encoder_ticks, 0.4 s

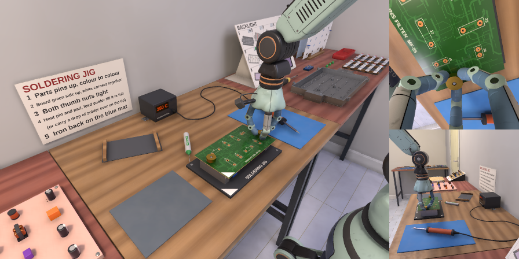R joints 11 -4 131 3 42 44, 299 -62 880, 0 0 -100, 53 -85 0, 19, tips 0 -17 146, 18 4 146, -13 12 147. Torso joints 153. Base. Camera 81 491 1269, 55 -62 -56, -76 -65 -2
2179,2005,3540,2083,2523,2551,19,0,-17,146,18,4,146,-13,12,147,153,0,0,2048

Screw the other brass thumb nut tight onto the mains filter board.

2181,2003,3543,2087,2520,3039,4,0,-3,140,-5,6,136,-1,-10,135,153,0,0,2048
